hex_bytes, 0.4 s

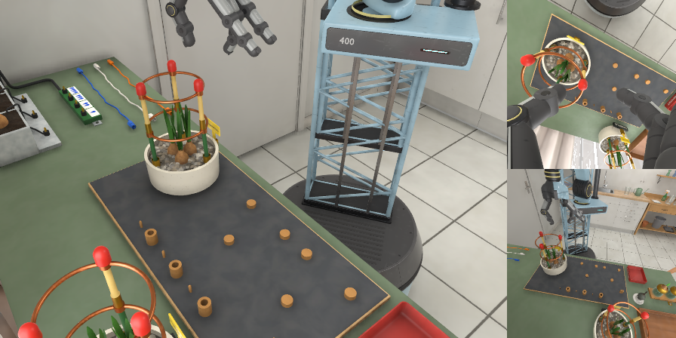R -92 321 816, 4 100 -2, 87 -4 -49, 70, tips 0 -47 176, 30 122 160, 0 46 178, -30 121 160. Camera 684, -1 62 78, 100 1 0

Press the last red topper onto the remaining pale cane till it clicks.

9B18C06EE7F27F97FE79C80080080080080080080080080080080A803
